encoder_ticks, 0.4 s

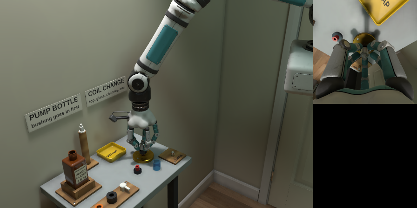R joints -22 64 83 0 32 134, 605 222 57, 0 0 -100, -36 -93 0, 30, tips 0 -23 146, 22 -7 147, 14 18 147, -13 18 146, -22 -7 146. Torso joints 845. Camera 169 1004 641, 39 -82 -43, -91 -42 -3
1796,2779,2994,2047,2416,3568,30,0,-23,146,22,-7,147,14,18,147,-13,18,146,-22,-7,146,845

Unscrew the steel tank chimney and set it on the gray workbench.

1796,2781,2991,2049,2420,3949,22,0,-19,146,17,-5,147,11,14,147,-11,15,146,-18,-6,146,845
